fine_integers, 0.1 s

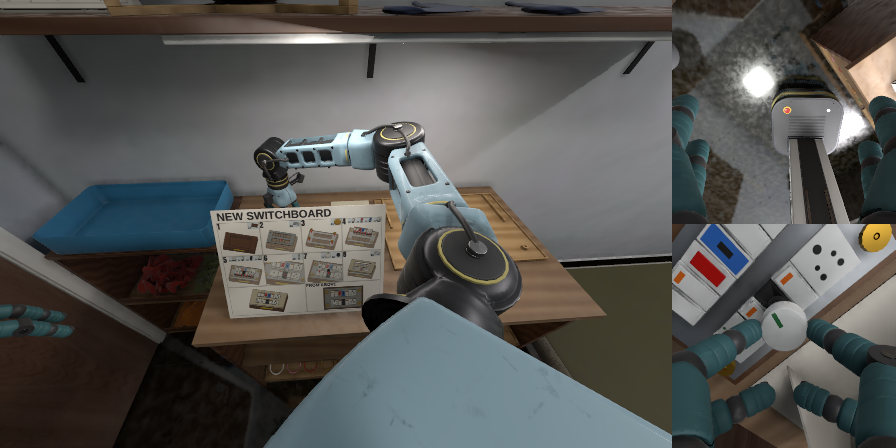R 523 -387 125, 0 0 -100, -100 6 0, 28, tips 19 -22 132, 19 22 131, -19 14 109, -19 -14 109. L 523 142 271, 0 0 -100, 0 -100 0, 112, tips 19 66 131, 19 -66 131, -19 -66 131, -19 66 131. Base. Head -54 46. Camera 101 -67 625, 40 -57 -72, -81 -58 0
52301,-38702,12533,21503,-22855,-6,2753,1856,-2153,13181,1857,2220,13140,-1857,1387,10928,-1857,-1359,10907,52262,14176,27126,-31392,-4,16,11170,1857,6610,13104,1857,-6610,13103,-1857,-6610,13103,-1857,6613,13102,0,0,0,-9490,7994

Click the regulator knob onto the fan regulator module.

56655,-35015,11830,23828,-20528,132,1261,1856,-1478,12996,1857,1091,12787,-1857,1410,10943,-1857,-1382,10921,52258,14203,27119,-31396,-4,25,11170,1857,6610,13104,1857,-6610,13103,-1857,-6610,13103,-1857,6613,13101,9,4,4,-9463,7989
